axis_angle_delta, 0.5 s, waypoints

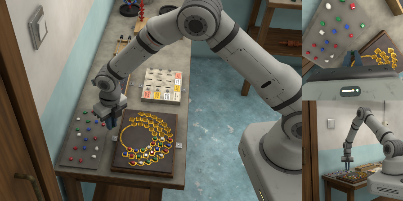R 575 -261 54, 1 -1 -100, -83 -56 0, 11. Base. Camera 597 565 995, -14 -70 -70, -99 16 3

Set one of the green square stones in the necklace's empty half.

position: -12.7 3.0 0.0; rotation: 0.01 0.01 -1.00 35.3; gripper: 0.0
base: 0.0 0.0 0.0
